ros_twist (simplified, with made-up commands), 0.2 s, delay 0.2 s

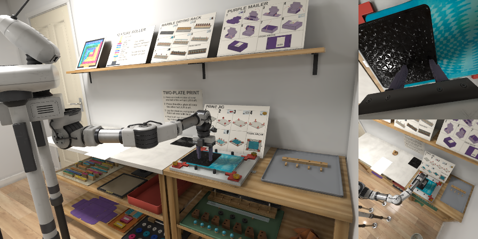R 861 -100 847, 0 0 -100, 50 -86 0, 57. Base. Camera 294 -1058 1326, 40 89 -23, 90 -43 -7

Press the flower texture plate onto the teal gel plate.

twist: {linear: {x: 0.008, y: 0.006, z: -0.055}, angular: {x: -0.02, y: 0.00, z: 0.00}}
gripper: {position: 0.057}
cmd_vel: {linear: {x: 0.000, y: 0.000}, angular: {z: 0.00}}
